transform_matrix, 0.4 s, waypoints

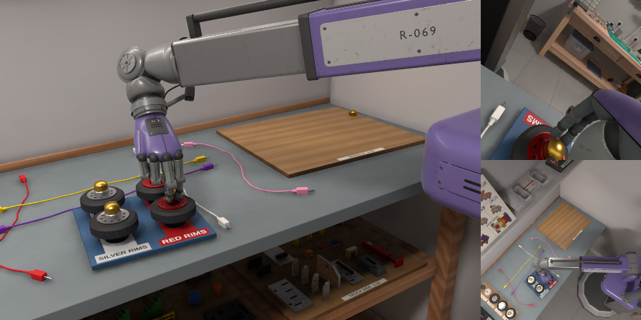R 526 357 79, 0 1 -100, -97 24 0, 23, tips 15 29 122, 24 67 123, 6 67 123, -9 31 79, -18 32 70. Base. Camera -196 693 447, 77 -52 -37, -57 -82 -3
matrix: -0.237 -0.972 0.004 0.526 -0.972 0.237 0.009 0.357 -0.010 -0.002 -1.000 0.079; gripper: 0.023; thumb: 0.015 0.029 0.122; index: 0.024 0.067 0.123; middle: 0.006 0.067 0.123; ring: -0.009 0.031 0.079; little: -0.018 0.032 0.070
base: 0.000 0.000 0.000

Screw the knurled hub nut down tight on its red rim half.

matrix: -0.448 -0.894 -0.002 0.525 -0.894 0.448 0.004 0.357 -0.003 0.004 -1.000 0.080; gripper: 0.018; thumb: 0.015 0.032 0.121; index: 0.024 0.064 0.123; middle: 0.006 0.064 0.122; ring: -0.009 0.031 0.078; little: -0.018 0.032 0.071
